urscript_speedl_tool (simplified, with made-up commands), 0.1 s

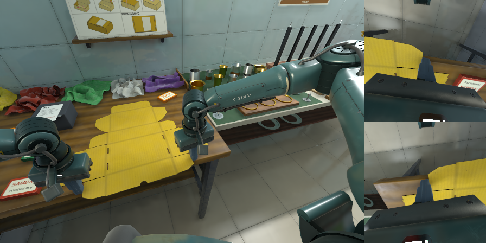R 39 426 328, 4 100 1, -92 4 -40, 0. L -294 426 213, -5 100 -1, -97 -5 -25, 0. Base. Camera 439, 0 64 77, 100 0 0

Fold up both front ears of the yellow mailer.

right: speedl(in_tool([-0.002, 0.008, -0.030, -0.02, -0.10, -0.02]), a=5)
right: rq_move(254)
left: speedl(in_tool([0.001, 0.001, -0.050, 0.01, -0.08, 0.02]), a=5)
left: rq_move(255)
set_base([0.000, 0.000, 0.00])
